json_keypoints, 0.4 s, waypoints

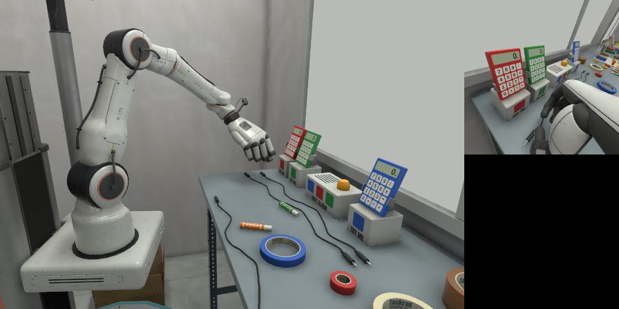R 545 362 67, 30 22 -93, 59 -81 0, 10, tips 24 44 154, 25 89 157, 9 61 105, -14 57 94, -30 55 85. Base. Camera 381 -712 401, 4 96 -27, 100 -4 0
{"arm": {"points": [508.8, 335.0, 178.6, 536.4, 373.6, 67.4, 553.6, 349.7, 67.3], "thumb": [24.3, 44.3, 154.3], "index": [25.2, 88.8, 156.7], "middle": [9.1, 61.5, 105.1], "ring": [-14.0, 57.1, 93.7], "little": [-30.1, 55.5, 84.6]}, "base": [0.0, 0.0, 0.000]}

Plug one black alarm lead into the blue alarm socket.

{"arm": {"points": [500.7, 320.4, 188.1, 503.7, 356.2, 72.7, 529.3, 341.9, 72.6], "thumb": [24.4, 44.4, 154.3], "index": [25.2, 88.9, 156.7], "middle": [9.1, 61.4, 105.1], "ring": [-13.5, 56.8, 93.8], "little": [-29.8, 55.6, 84.6]}, "base": [-0.1, -0.1, 0.000]}
